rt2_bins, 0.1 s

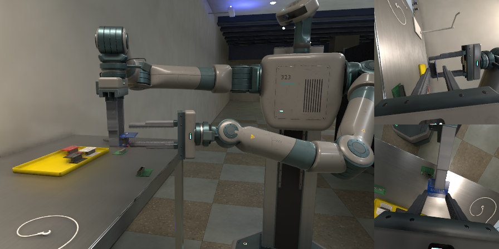R 610 -511 117, 0 0 -100, 94 33 0, 59. L 595 -467 129, 33 -94 0, 0 0 100, 41. Camera 1214 -126 274, -94 -29 -17, -29 96 0

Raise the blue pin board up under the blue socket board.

0 128 128 128 128 128 128 161 129 126 126 128 128 128 174
